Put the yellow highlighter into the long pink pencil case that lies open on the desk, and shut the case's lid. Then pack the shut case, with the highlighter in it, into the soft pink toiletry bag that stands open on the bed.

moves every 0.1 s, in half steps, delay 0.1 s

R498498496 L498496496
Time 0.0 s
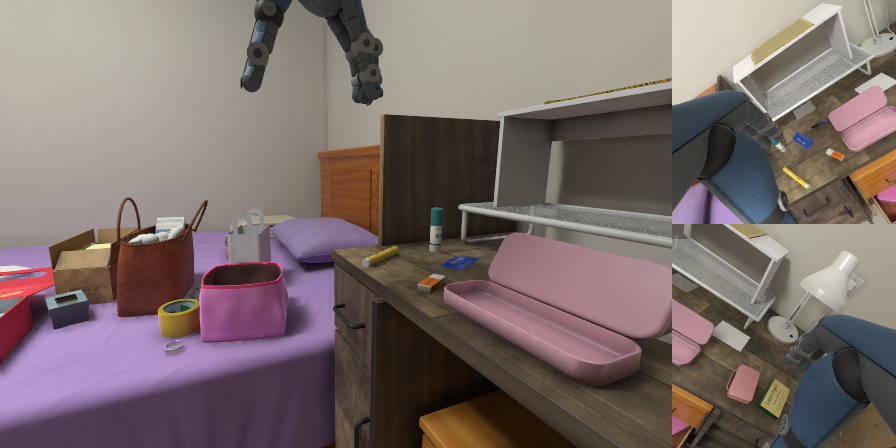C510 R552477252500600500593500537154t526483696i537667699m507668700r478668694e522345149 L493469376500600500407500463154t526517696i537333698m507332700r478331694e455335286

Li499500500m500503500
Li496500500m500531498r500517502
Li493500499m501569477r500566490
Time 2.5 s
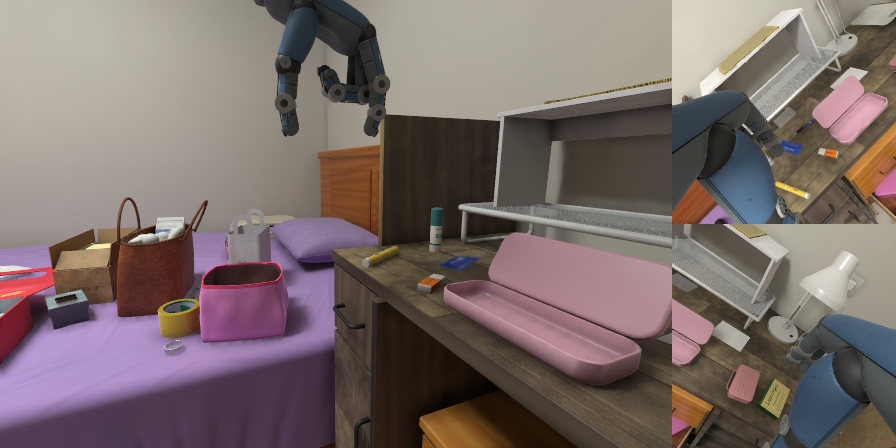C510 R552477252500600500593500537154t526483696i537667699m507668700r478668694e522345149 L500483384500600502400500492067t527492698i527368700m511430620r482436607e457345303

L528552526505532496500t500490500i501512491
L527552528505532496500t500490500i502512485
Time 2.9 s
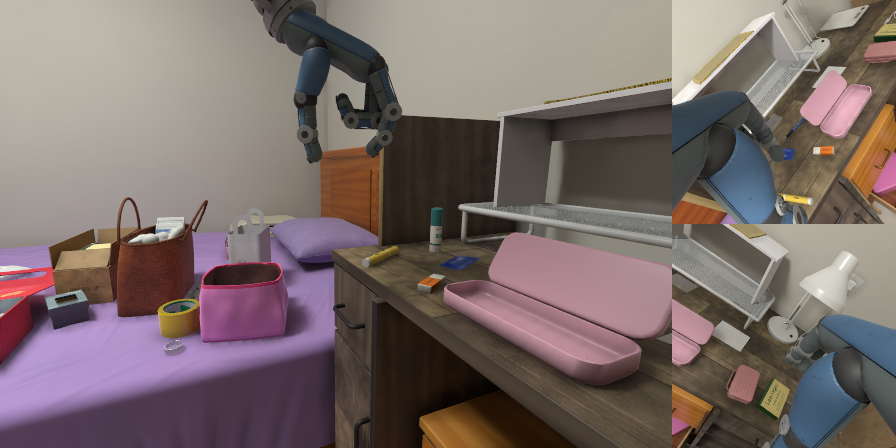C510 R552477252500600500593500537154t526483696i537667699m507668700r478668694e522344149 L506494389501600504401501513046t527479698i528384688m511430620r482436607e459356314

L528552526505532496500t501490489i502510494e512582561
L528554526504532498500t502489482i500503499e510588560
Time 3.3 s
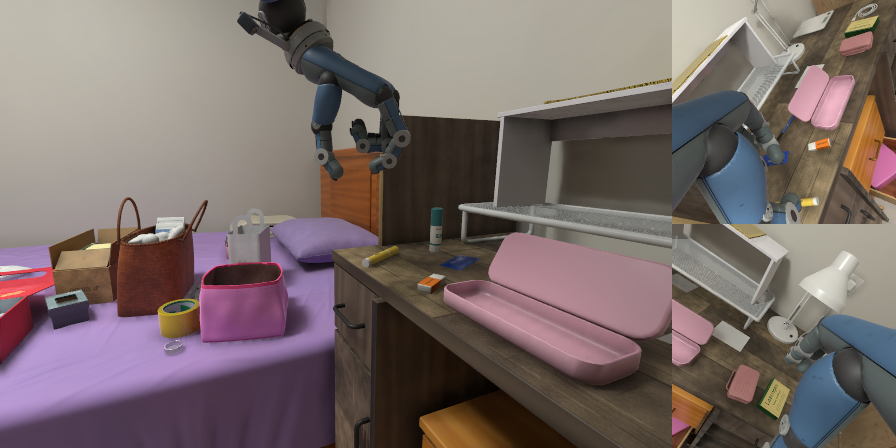C510 R552477252500600500593500537154t526483696i537667699m507668700r478668694e522344149 L510503394502600505405501531029t528467687i531394679m511430620r482436607e461369324

L532570531505530496500i500501500
L532574531505528496500t500500503i501505498m500500498r500500498
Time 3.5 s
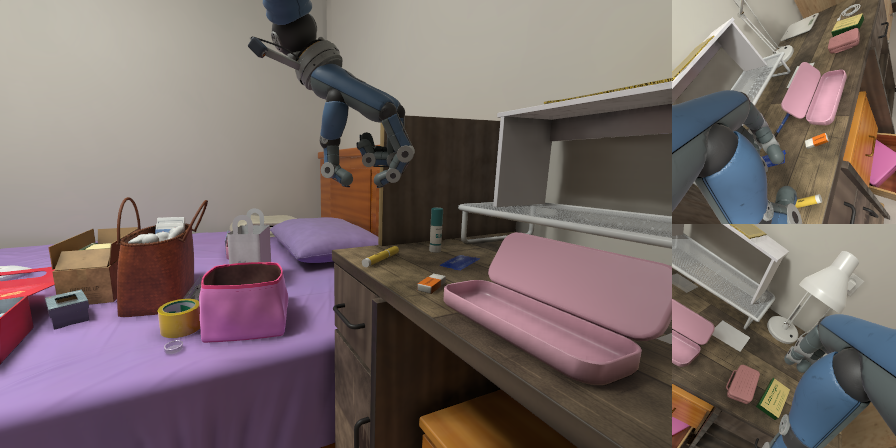C510 R552477252500600500593500537154t526483696i537667699m507668700r478668694e522344148 L514510398503600506409501542021t529459677i531395679m511430620r482436607e463377329

L532578531505526496500t500505502i500501500m500500501r500499500
L530580530505522496500t500497499m500500501r500500501
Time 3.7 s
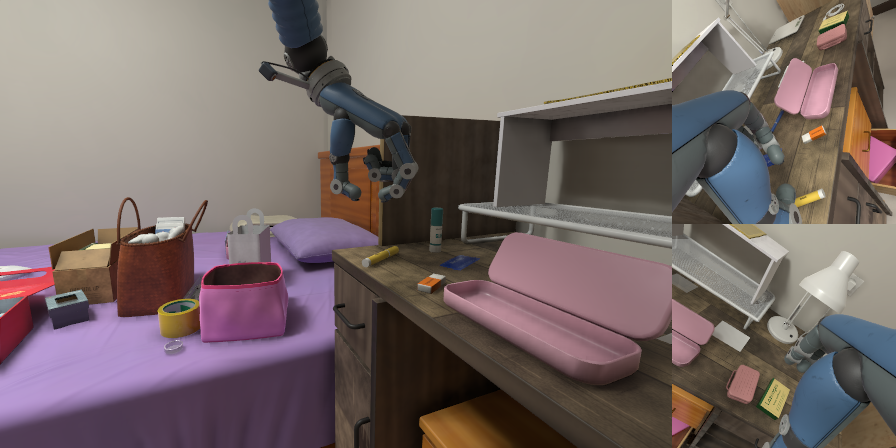C510 R552477252500600500593500537154t526483696i537667699m507668700r478668694e522344148 L516515400504600506413500549019t529457677i531395678m511430619r482436606e464387333

L528580526505520496500m500500501r500500501
L522568521505514496500
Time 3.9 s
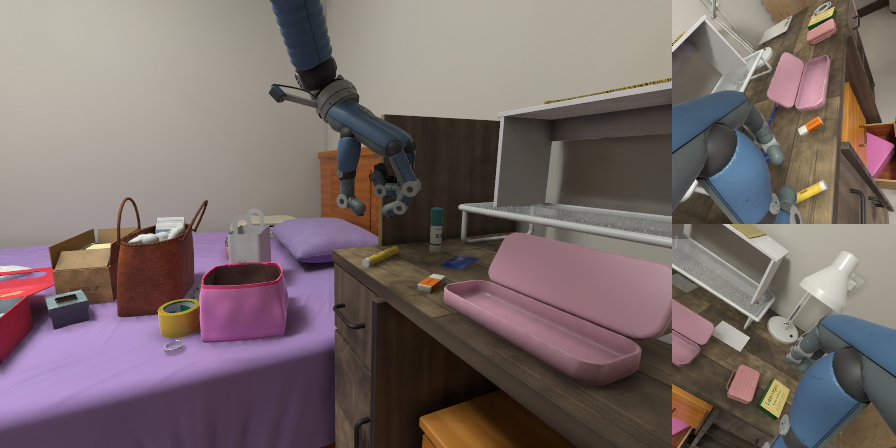C510 R552477252500600500593500537154t526483696i537667699m507668700r478668694e522344148 L520525404505600506418500557019t529458678i531396678m511430620r482435607e465397337

L516554515505508496500
L510528507
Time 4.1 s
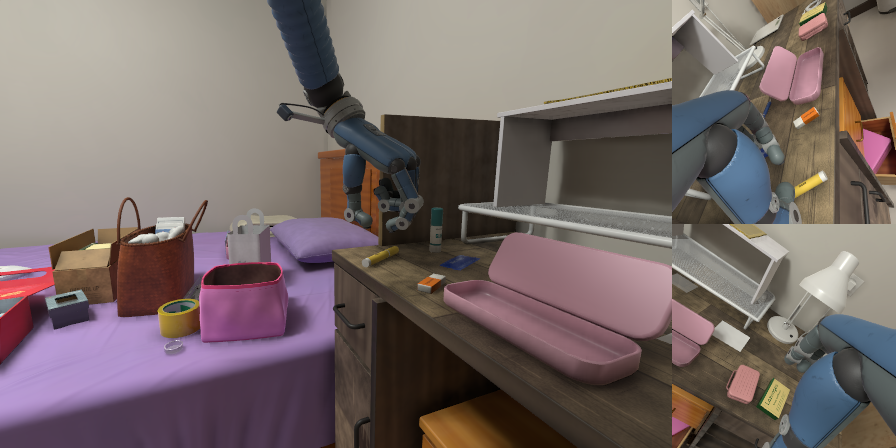C510 R552477252500600500593500537154t526483696i537667699m507668700r478668694e522344148 L522531406505600507421500561016t529455676i531396679m511430620r482435607e465408339

L504510501
L501496498502500497500
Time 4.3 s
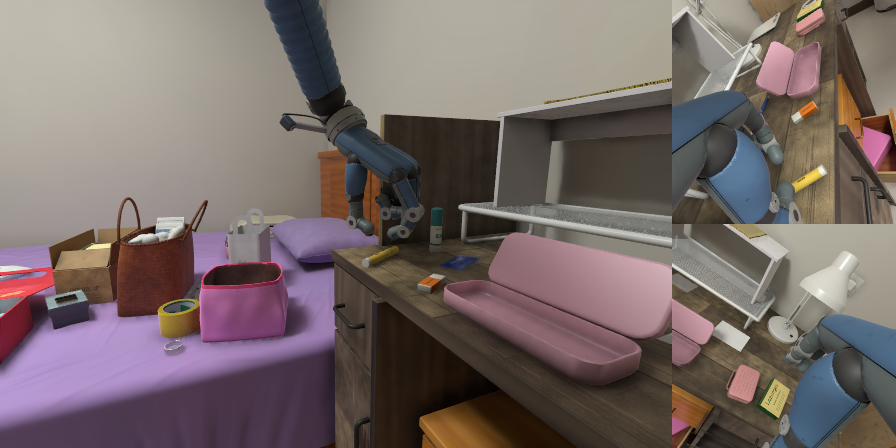C510 R552477252500600500593500537154t526483696i537667699m507668700r478668694e522344148 L523534407506600507421500561016t529455676i531396679m511430620r482435607e464413340

hold
hold
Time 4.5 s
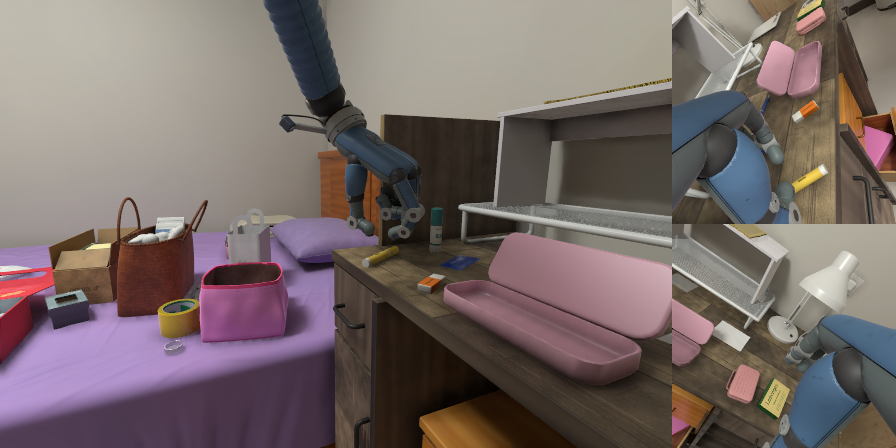C510 R552477252500600500593500537154t526483696i537667699m507668700r478668694e522344148 L523534407506599508421500561016t529455676i531396679m511430620r482435607e464413340

L498496496
L498498496
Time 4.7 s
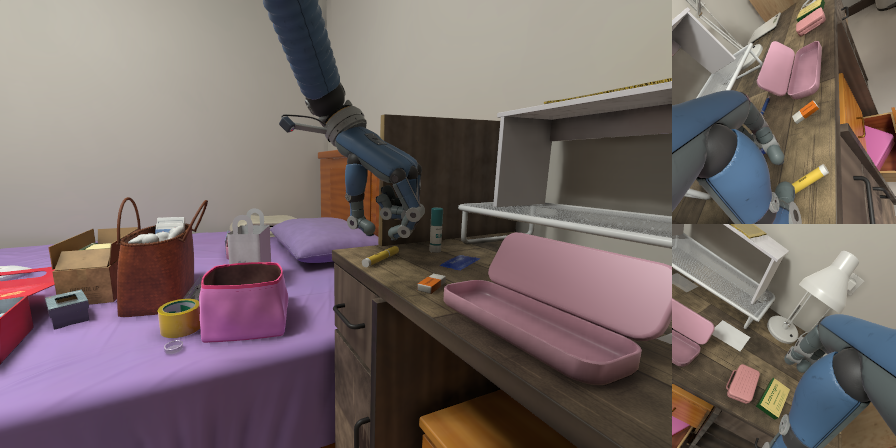C510 R552477252500600500593500537154t526483696i537667699m507668700r478668694e522344148 L523534407507599508421500561016t529455676i531396679m511430620r482435607e464413340

L498512496
L498526496
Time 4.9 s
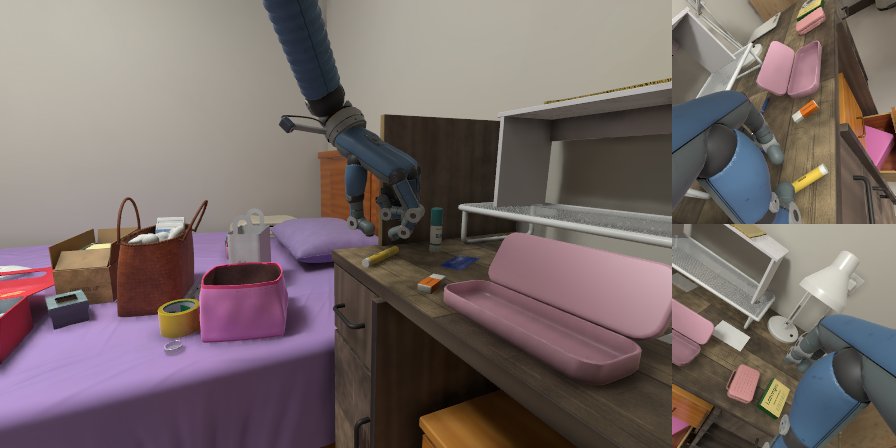C510 R552477252500600500593500537154t526483696i537667699m507668700r478668694e522344148 L523534407507599508421500561016t529455676i531396679m511430620r482435607e464413340

L495540496502502501500
L495542496
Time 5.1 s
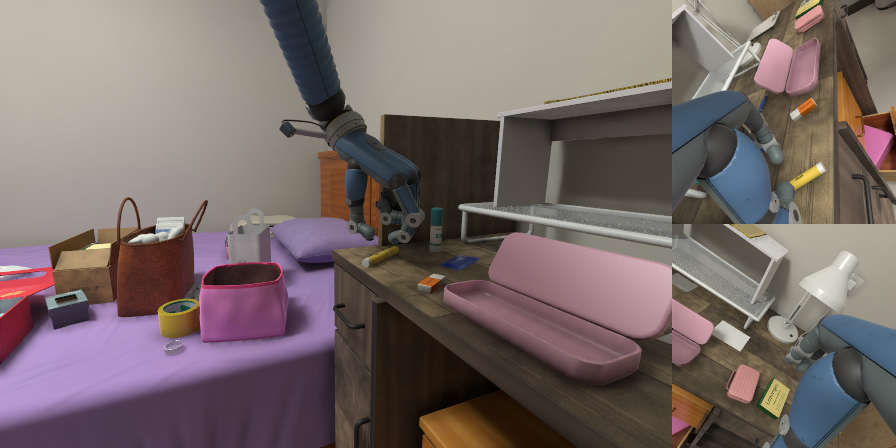C510 R552477252500600500593500537154t526483696i537667699m507668700r478668694e522344148 L523538407506600508421500561016t529455676i531396679m511430620r482435607e464415341

L496540495
L496536495501502498500
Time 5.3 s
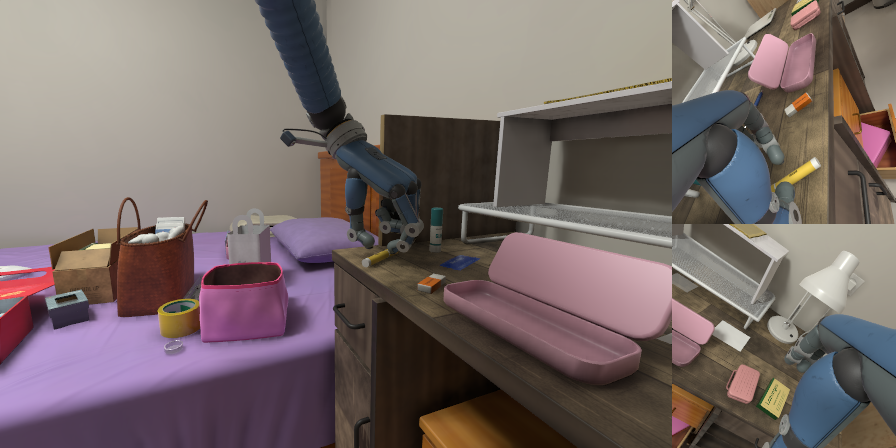C510 R552477252500600500593500537154t526483696i537667699m507668700r478668694e522344148 L523542407506600508422500562016t529455676i531396679m511430620r482435607e464419341

L496522495
hold
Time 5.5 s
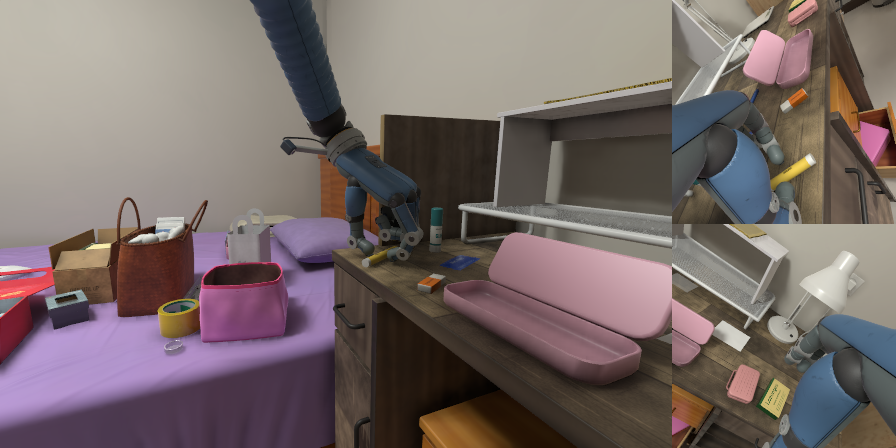C510 R552477252500600500593500537154t526483696i537667699m507668700r478668694e522344148 L523546407506599508422500563016t529455676i531396679m511430620r482435607e464423341

hold
Lt500497500i500504501
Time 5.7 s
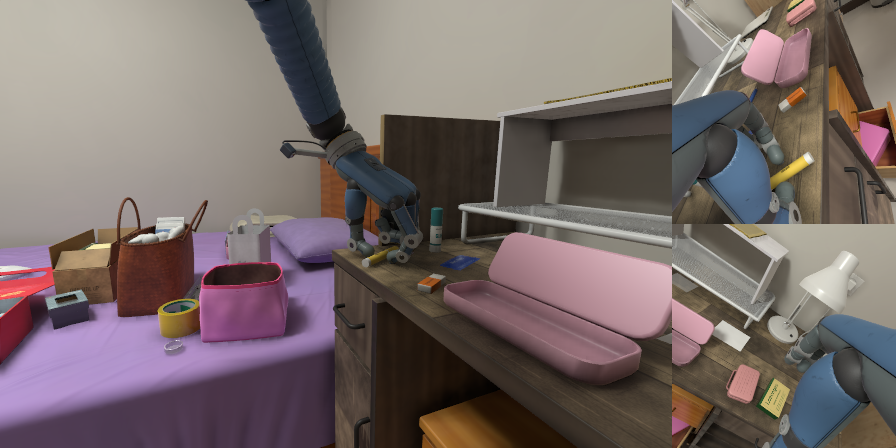C510 R552477252500600500593500537154t526483696i537667699m507668700r478668694e522344148 L523546407507599508422500563016t529455676i531396678m511430620r482435607e464424342

Lt500496500
Li500505500
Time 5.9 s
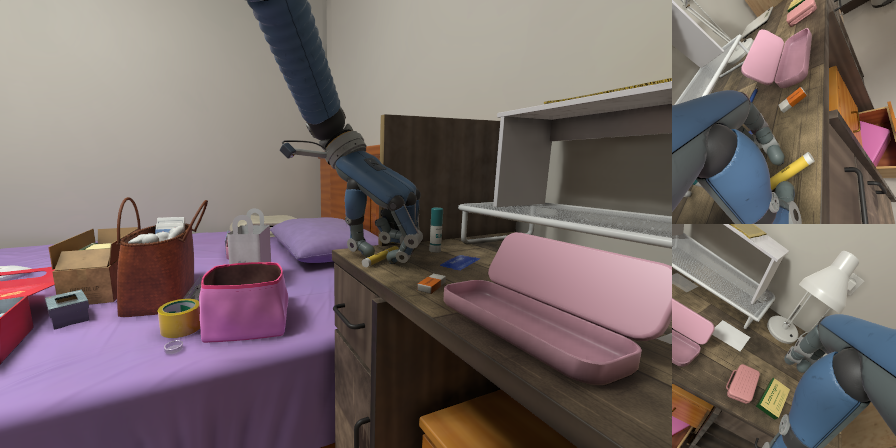C510 R552477252500600500593500537154t526483696i537667699m507668700r478668694e522344148 L523546407507599508422500563014t529453676i531397678m511430620r482435607e464424342

Lt500497500i500505500
Lt500497500i500505500
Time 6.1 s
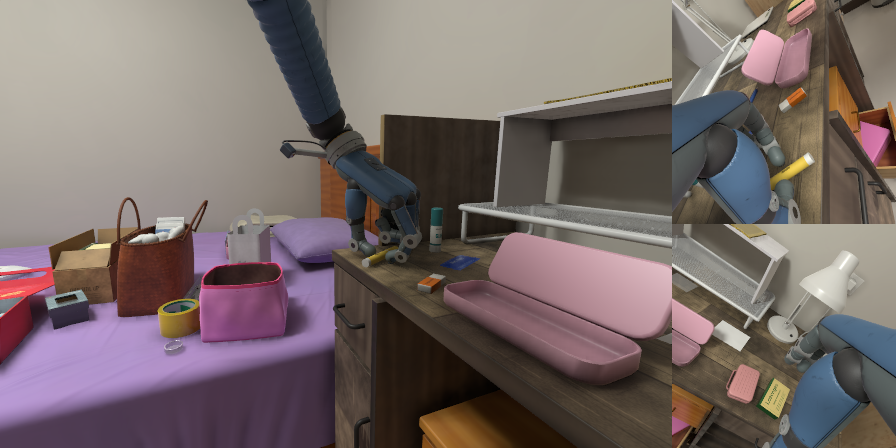C510 R552477252500600500593500537154t526483696i537667699m507668700r478668694e522344148 L523546407507599508422500563010t529451676i532400678m511430620r482435607e464424342

Li500505500
Lt500497499i500505500
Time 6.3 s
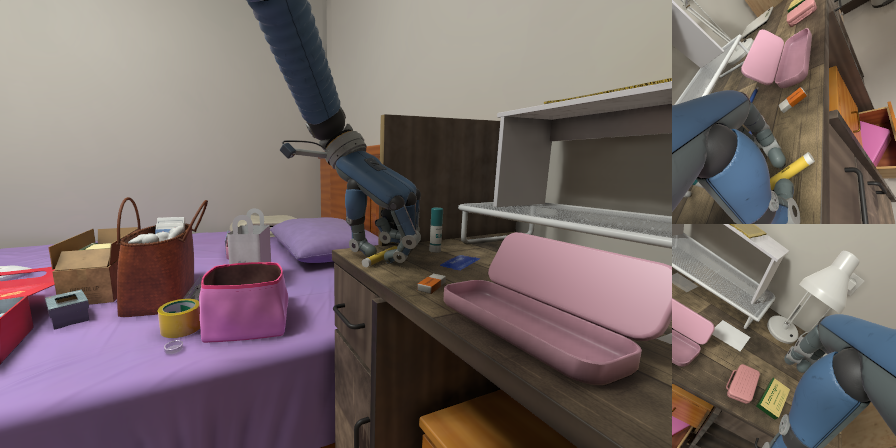C510 R552477252500600500593500537154t526483696i537667699m507668700r478668694e522344148 L523546407507599508422500563007t529449676i532403678m511430620r482435607e464424342

Lt500497499i500505500
Lt500496500i500504501
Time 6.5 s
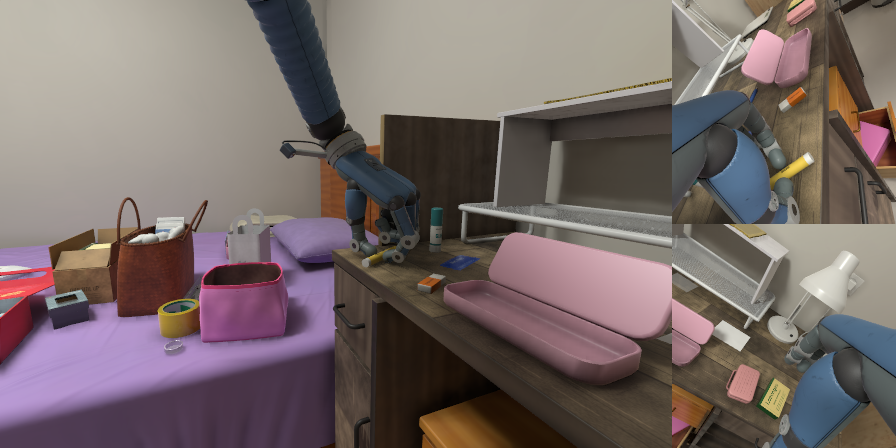C510 R552477252500600500593500537154t526483696i537667699m507668700r478668694e522344148 L523546407507599508422500563004t529448676i532406678m511430620r482435607e464424342

Li500504500
Lt500496500i500504500
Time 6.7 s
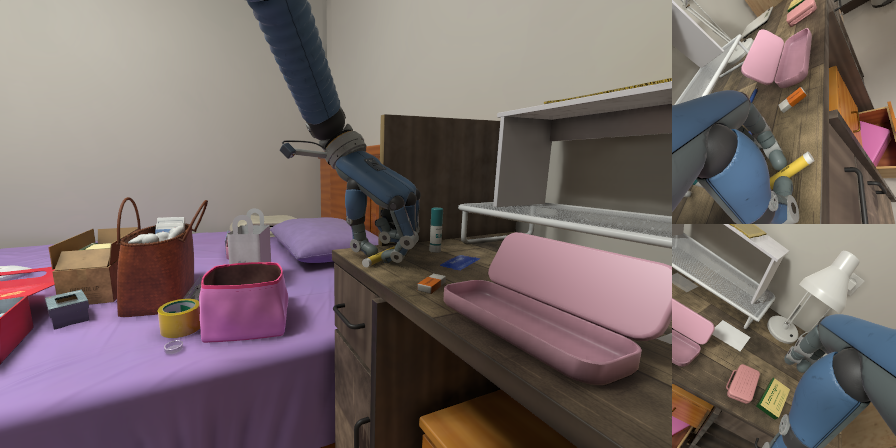C510 R552477252500600500593500537154t526483696i537667699m507668700r478668694e522344148 L523546407507599508422500563001t529446676i533408678m511430619r482435607e464424342

Lt500500499i500501500
L497498498t501498499i501502499m500500497r500500497
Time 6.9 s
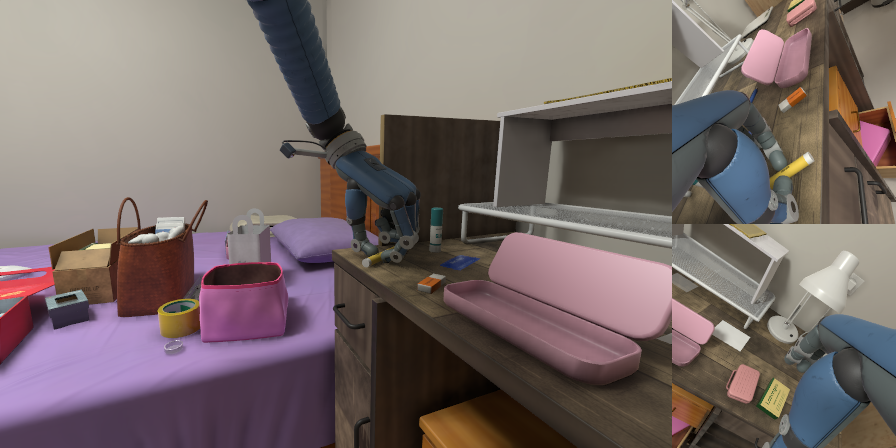C510 R552477252500600500593500537154t526483696i537667699m507668700r478668694e522344148 L523546407507599508422500563000t529445676i533409678m511430619r482435607e464424342

Lm500501495r500500495
L497494498t501496499i501503499m500501495r500500495
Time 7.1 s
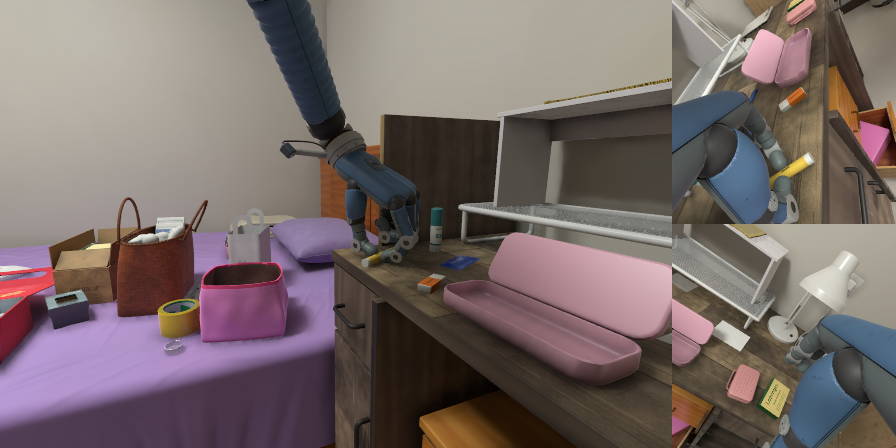C510 R552477252500600500593500537154t526483696i537667699m507668700r478668694e522344148 L523546407507599508422500563000t529445676i533409678m511430618r482435605e464424342

L496478495i500503499m500500495r500500495
Re507512510 L498456493500498500500m500500495r500500495e496484502
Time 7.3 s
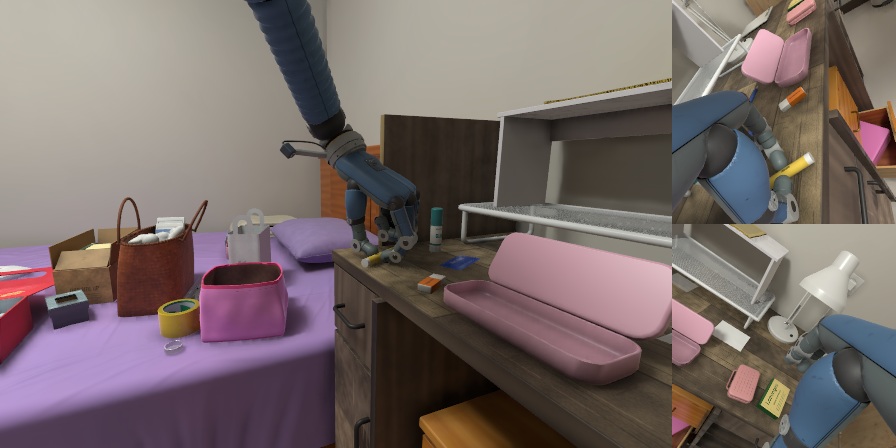C510 R552477252500600500593500537154t526483696i537667699m507668700r478668694e522344148 L523546407507599508422500563000t530445676i533409678m511431615r482435602e464424342

L504420485500494500500m500500495r500499495e505446496
L508394476497488500500m500500495r500499496e506414485
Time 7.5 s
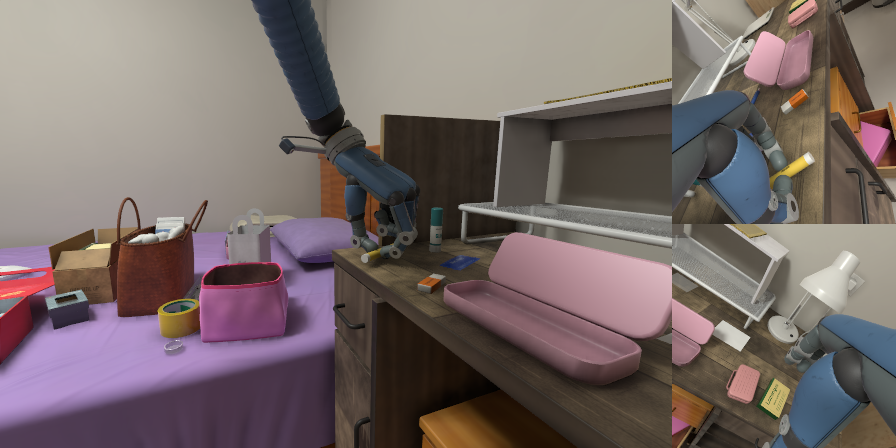C510 R552477252500600500593500537154t526483696i537667699m507668700r478668694e522344148 L523543407507599508422500562000t530445676i533409678m511431611r482435598e464421341

L515380459496480499500m500500495r500499496e517394470
L521382441492474501500e519388457
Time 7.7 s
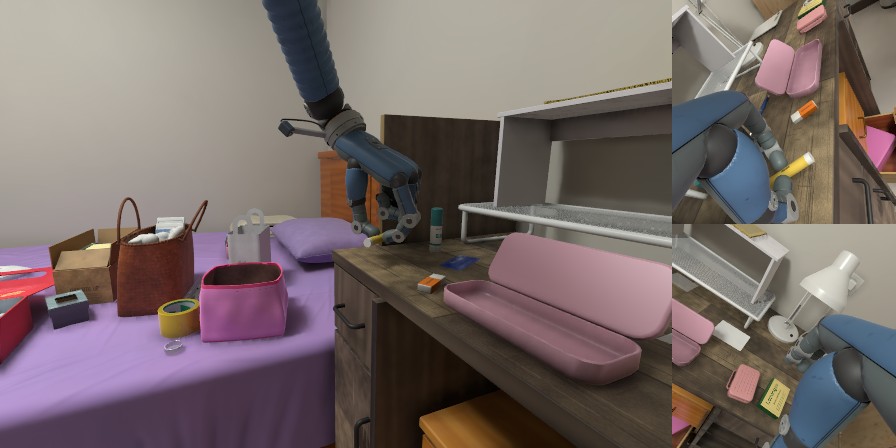C510 R552477252500600499593500537154t526483696i537667699m507668700r478668694e522344148 L524533405507599508419501559000t530445676i533409678m511431608r482434596e464411340

L531408418490466500500i500503499m500498497r500498497
L537434400489460502500
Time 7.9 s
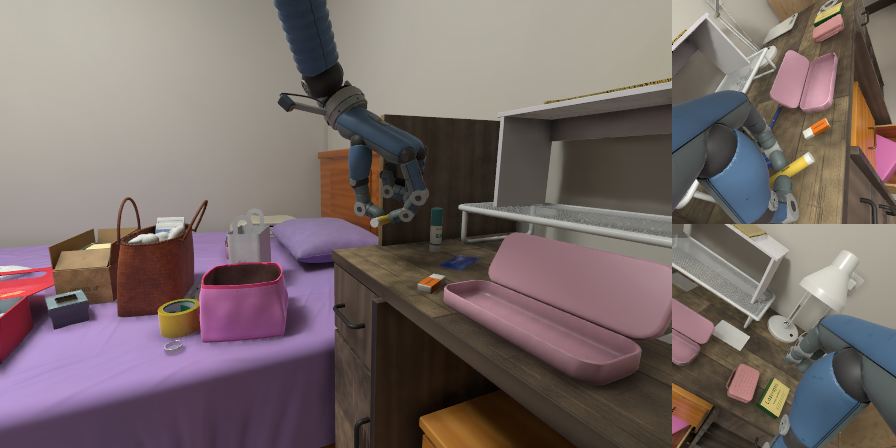C510 R552477252500600499593501537154t526483696i537667699m507668700r478668694e523344148 L526524400507600506414503552000t530445676i533409678m511431606r482434594e466399336

L540464385487458500500
L544482381486458502500
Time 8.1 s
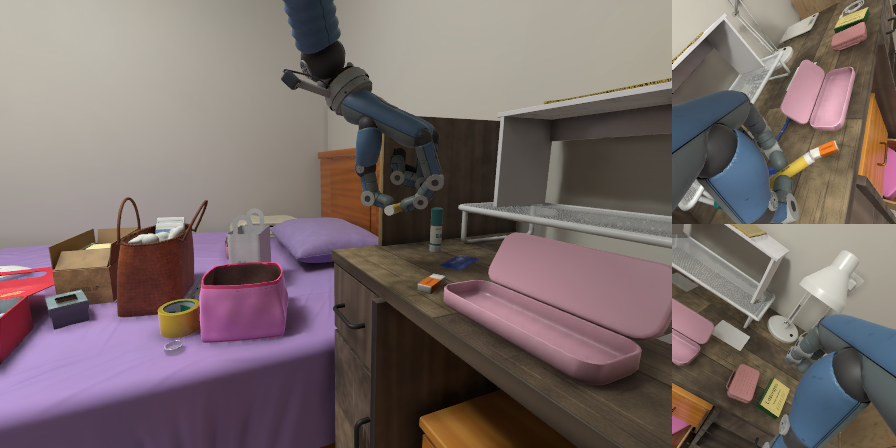C510 R552477252500600500593501537154t526483696i537667699m507668700r478668694e523344148 L528519393507600505410504543000t530445676i533409678m511429604r482433592e468387330

L545492376486458499500
L545496376487458500500e525452439
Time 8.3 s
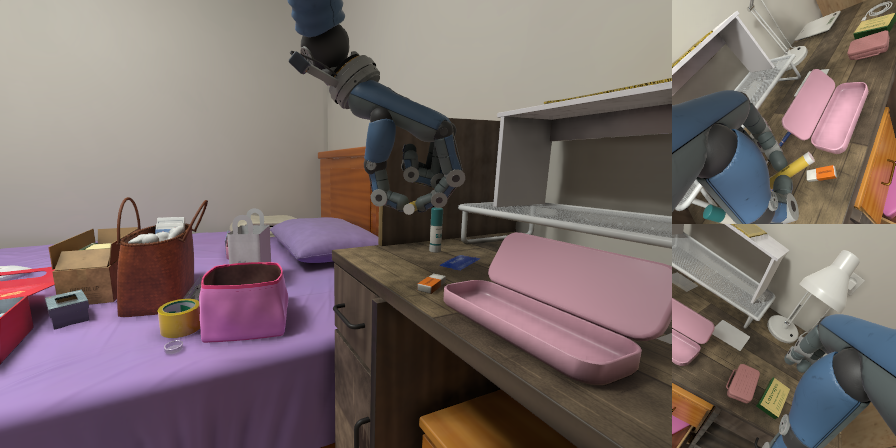C510 R552477252500600499593501537154t526483696i537667699m507668700r478668694e523345148 L532518383506600502405505530000t530445676i533409678m511429604r482432592e470379323

L543494375488458499500e520454440
L544494378488458499500
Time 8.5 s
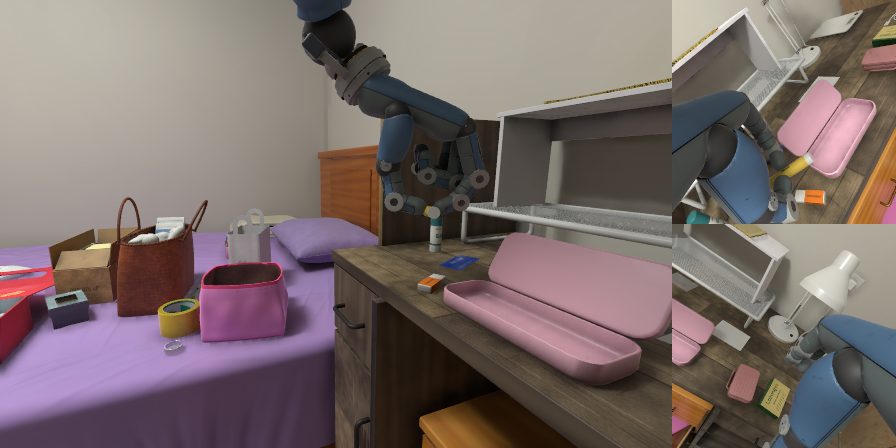C510 R552477252500600499593501537154t526483696i537667699m507668700r478668694e523345149 L536518372506600499402507516000t530445676i533409678m511429604r482432592e472373317

L544496378487458498500
L544504381487458498500
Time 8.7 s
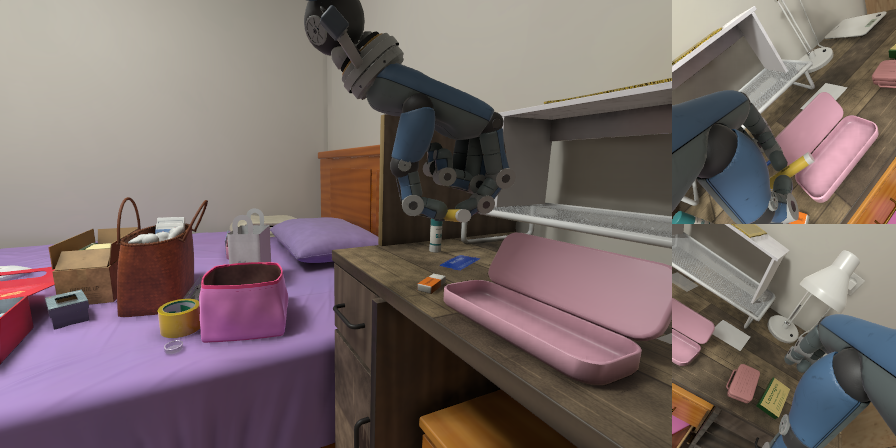C510 R552477252500600499593501537154t526483696i537667699m507668700r478668694e522345149 L541518358507600496400507499000t530445676i533409678m511429604r482432592e473368311

L546522385487458500500
L544542393487460500500e565524426
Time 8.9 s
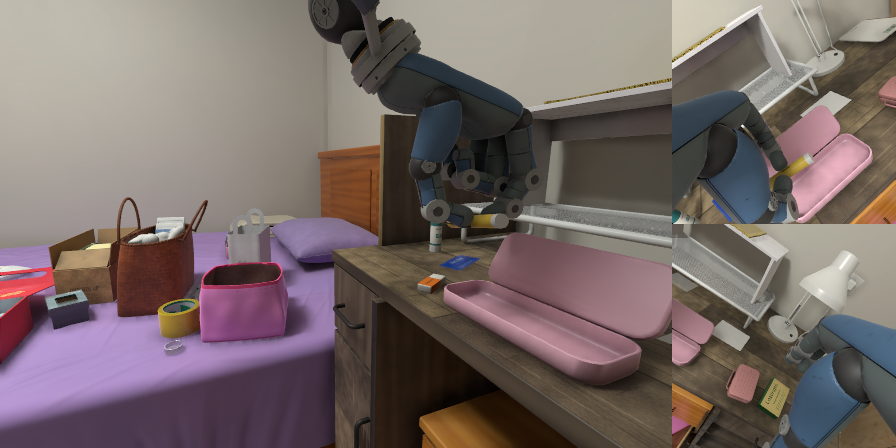C510 R552477252500600500593500537154t526483696i537667699m507668700r478668694e522345149 L546518348509599493402508485000t530445676i533409678m511429604r482432592e475364305

L541560415490466500500e572550437
L533566439493474500500e565562453
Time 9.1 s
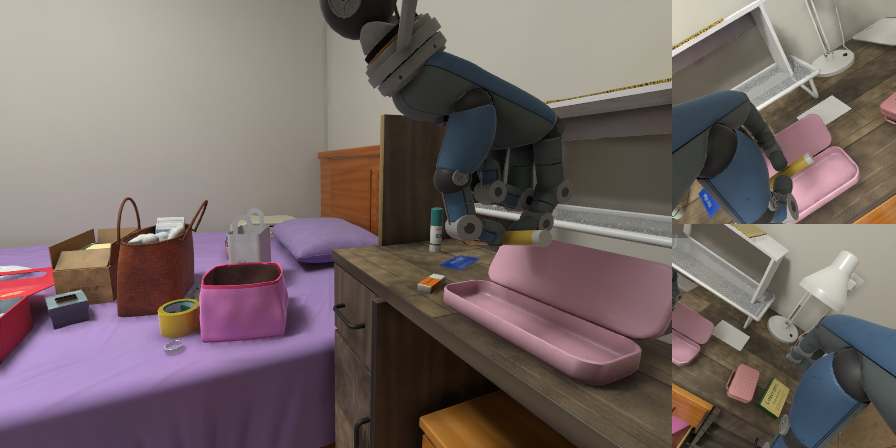C510 R552477252500600500593500537154t526483696i537667699m507668700r478668694e522345149 L550523338509599490404506472000t530445676i533409678m511429604r482432592e480364298

L519546467496486499500
L509522484
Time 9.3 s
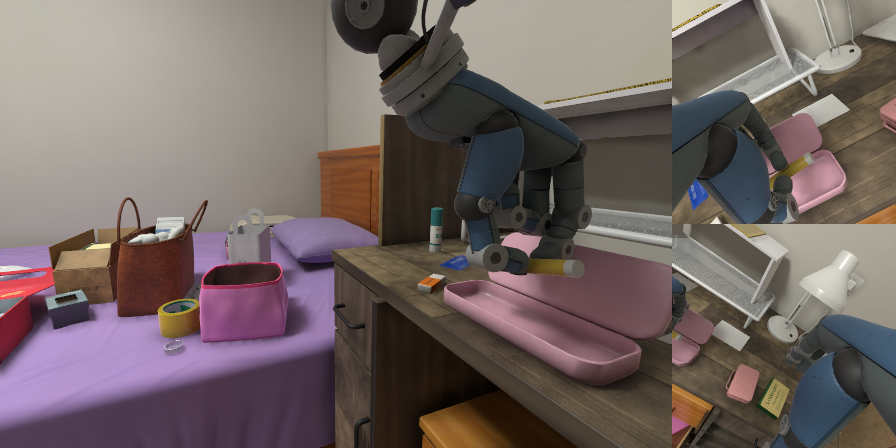C510 R553477252500600500593500537154t526483696i537667699m507668700r478668694e522345149 L553529333510599489407506464000t530445676i533409678m511429604r482432592e486369292

hold
hold
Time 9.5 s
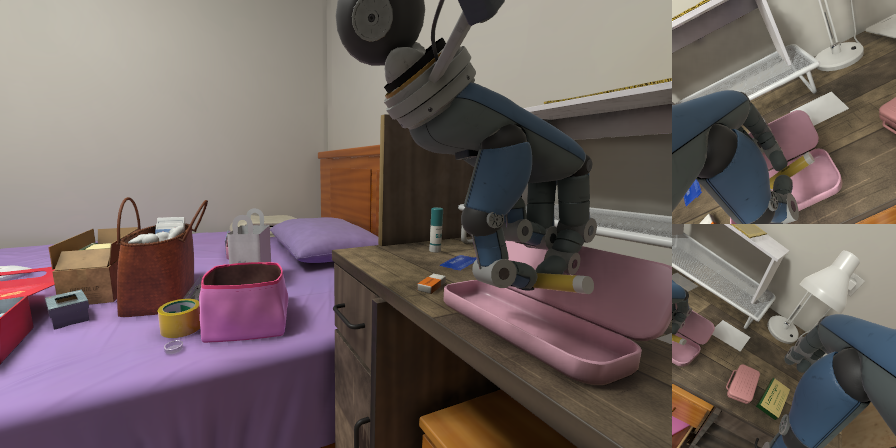C510 R553477252500600500593500537154t526483696i537667699m507668700r478668694e522345149 L553531333510599489407505463000t530445676i533409678m511429604r482432592e488371290

L498494499501500498500
L500496497
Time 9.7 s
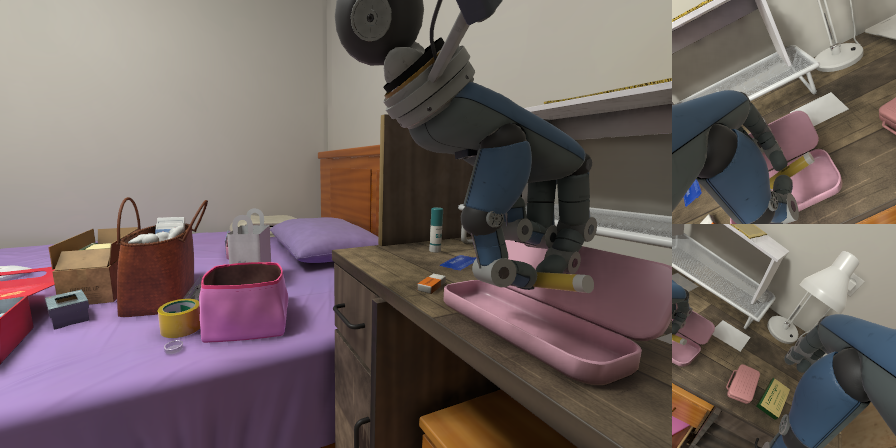C510 R552477252500600500593500537154t526483696i537667699m507668700r478668694e522345149 L553531333511599489407506463000t530445676i533409678m511429604r482432592e488371291

hold
hold
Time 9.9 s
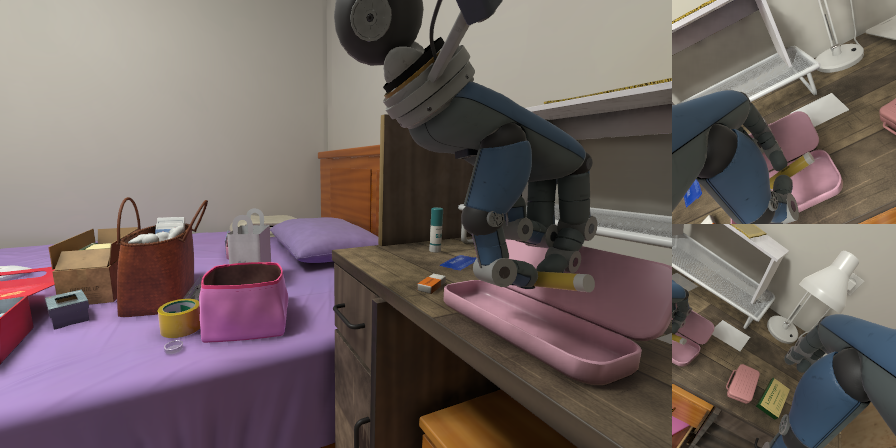C510 R552477252500600500593500537154t526483696i537667699m507668700r478668694e522345149 L554531333511599489407506463000t530445676i533409678m511429604r482432592e488371290

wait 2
L497494498
L495492496
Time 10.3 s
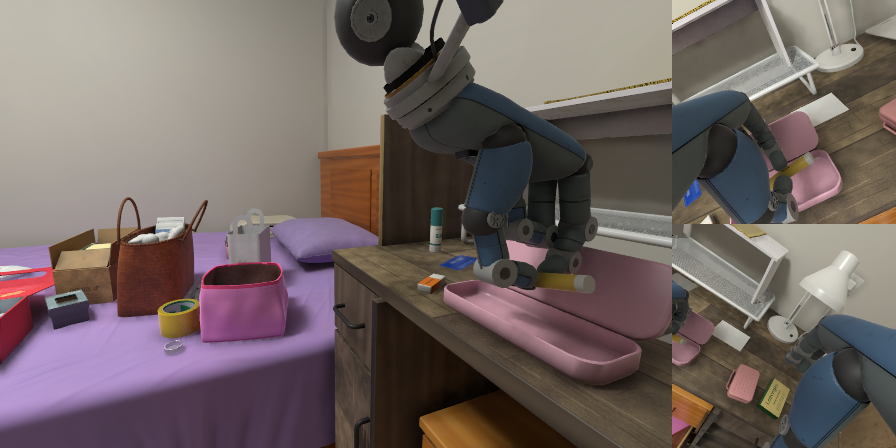C510 R552477252500600500593500537154t526483696i537667699m507668700r478668694e522345149 L554531333511599489407506463000t530445676i533409678m511429604r482432592e488372290

hold
hold
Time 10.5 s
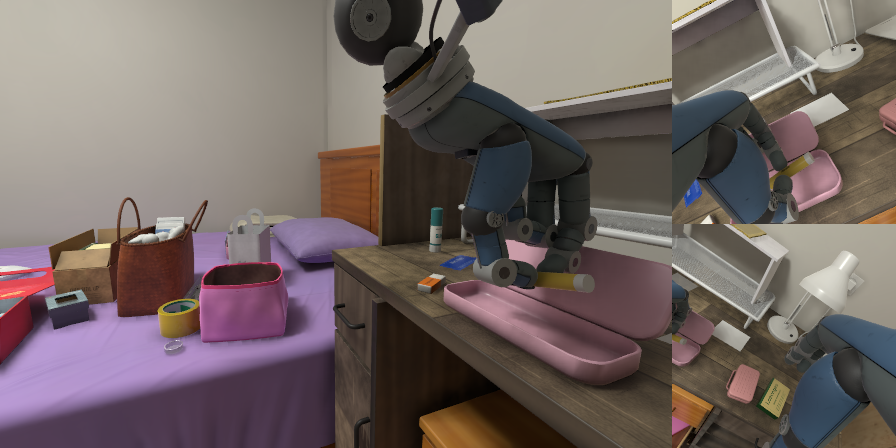C510 R552477252500600500593500537154t526483696i537667699m507668700r478668694e522345149 L553530333511599489407506463000t530445676i533409678m511429604r482432592e488371290

hold
L501510498
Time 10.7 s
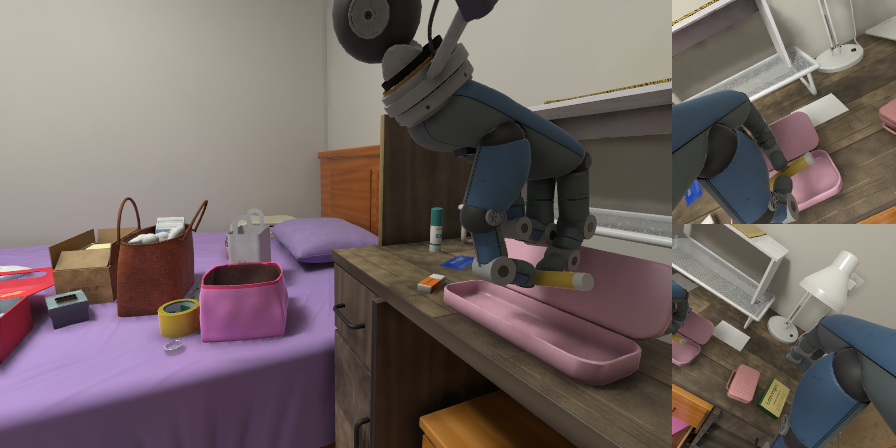C510 R552477252500600500593500537154t526483696i537667699m507668700r478668694e522345149 L553530333511599489407506463000t530445676i533409678m511429604r482432592e488371290

L503524500
L504534501
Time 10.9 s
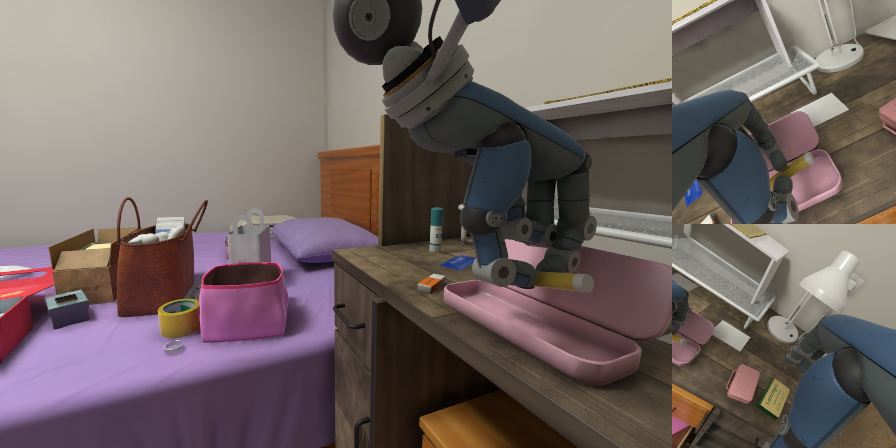C510 R552477252500600500593500537154t526483696i537667699m507668700r478668694e522345149 L553531333511599489407506463000t530445676i533409678m511429604r482432592e488371290

L504536501
L504534501498500499500
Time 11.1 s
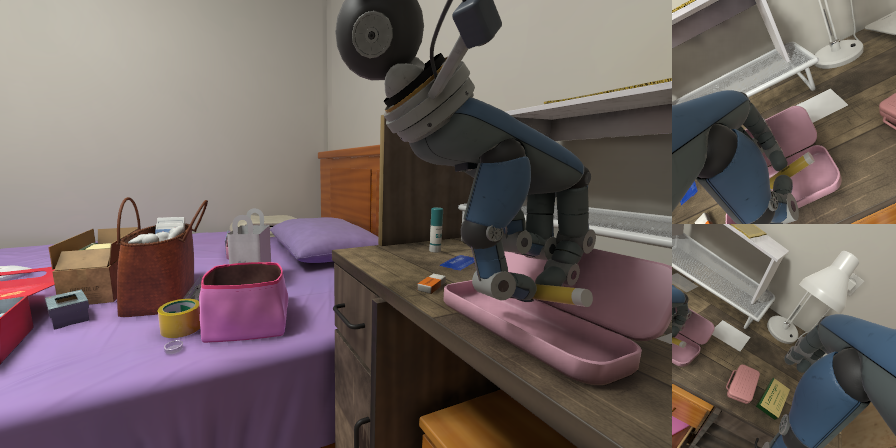C510 R552477252500600500593500537154t526483696i537667699m507668700r478668694e522345149 L554535333511599489407506463000t530445676i533409678m511429604r482432592e489374291

L503532500
L502520501
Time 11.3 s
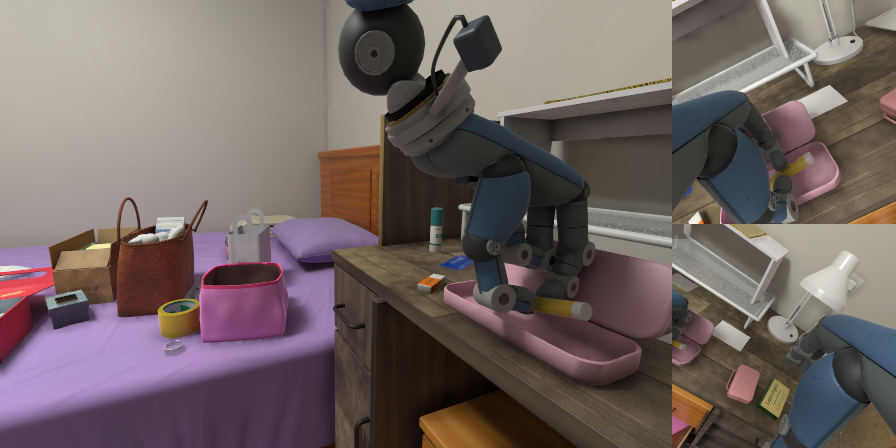C510 R552477252500600500593500537154t526483696i537667699m507668700r478668694e522345149 L554538333511599488407506463000t530445676i533409678m511429604r482432592e491377292

hold
hold
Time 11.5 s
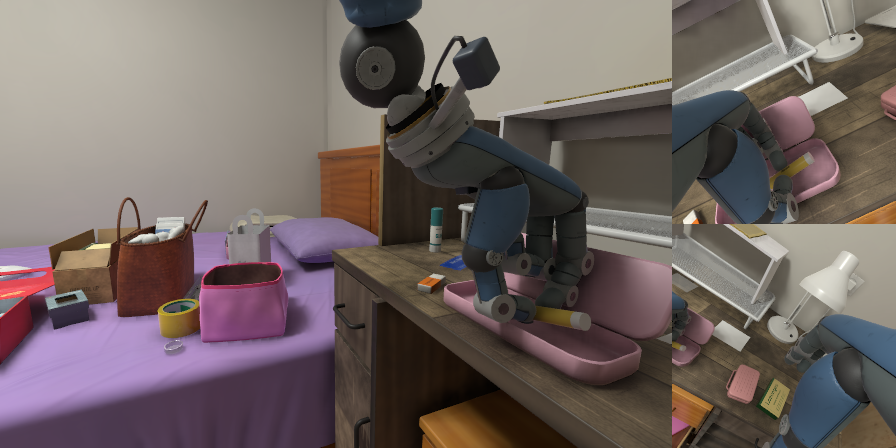C510 R552477252500600500593500537154t526483696i537667699m507668700r478668694e522345149 L555541333511599488407506463000t530445676i533409678m511429604r482432592e491380294

hold
hold
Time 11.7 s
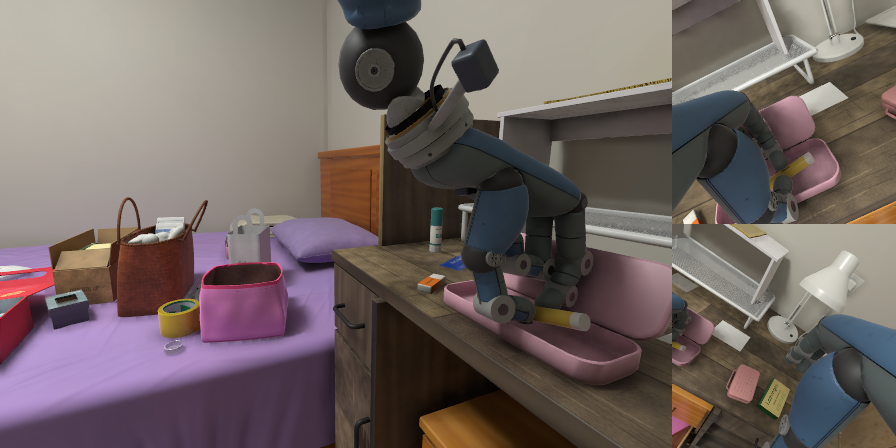C510 R552477252500600500593500537154t526483696i537667699m507668700r478668694e522345149 L555541334511599488407506463000t530445676i533409678m511429604r482432592e491380294

L500496497
hold
L501496496
L501496496
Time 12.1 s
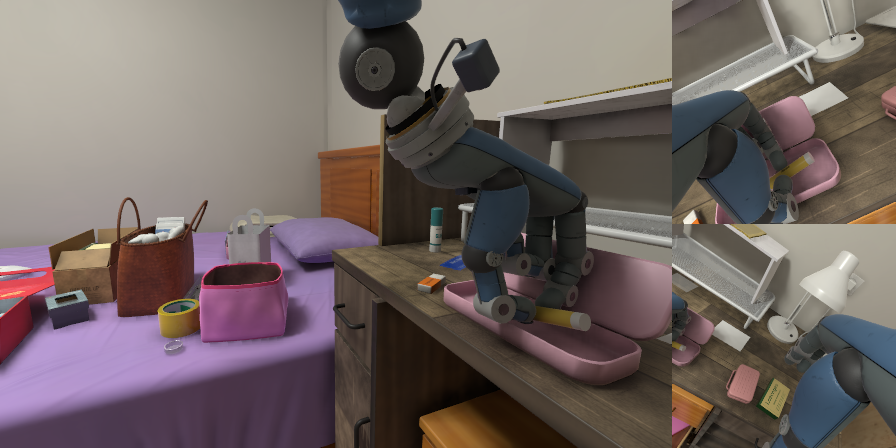C510 R552477252500600500593500537154t526483696i537667699m507668700r478668694e522345149 L555541334511599488407506463000t530445676i533409678m511429604r482432592e491380293

hold
hold
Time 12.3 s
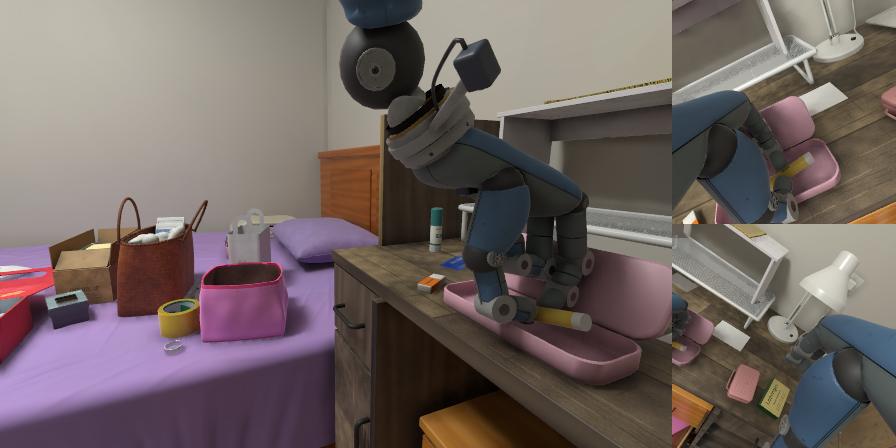C510 R552477252500600500593500537154t526483696i537667699m507668700r478668694e522345149 L555541333511599488407506463000t530445676i533409678m511429604r482432592e491380293

hold
Lt500498499i500502499
Lt500499500i500501500
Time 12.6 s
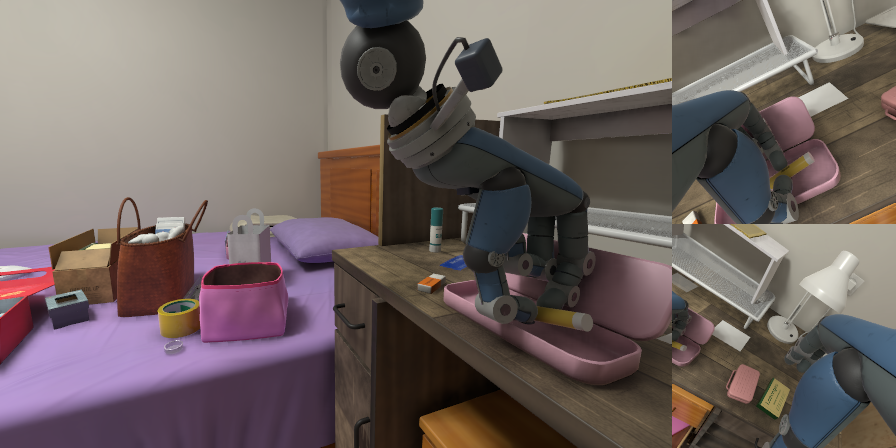C510 R552477252500600500593500537154t526483696i537667699m507668700r478668694e522345149 L555541333511599488407506463000t530445676i533409678m511429604r482432592e491380293

Lt500502500i500498500
hold
